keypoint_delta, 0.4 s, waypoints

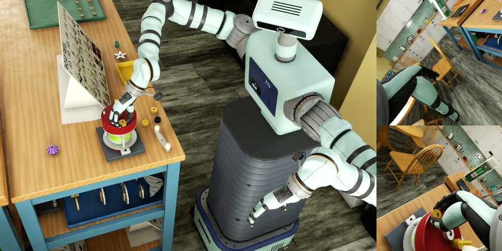R -137 1035 973, 1 100 0, -84 1 -55, 16, tips 12 27 103, 20 55 105, 4 56 104. L 278 940 584, 0 100 0, 92 0 39, 81, tips 13 10 103, 18 -89 104, 3 -90 105. Base. Camera 1188, 6 73 68, 100 -8 0

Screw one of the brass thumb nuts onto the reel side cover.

R501500499488500471508499526t502516494i498490497m500490496 L500500500500500500500499500 B500500500
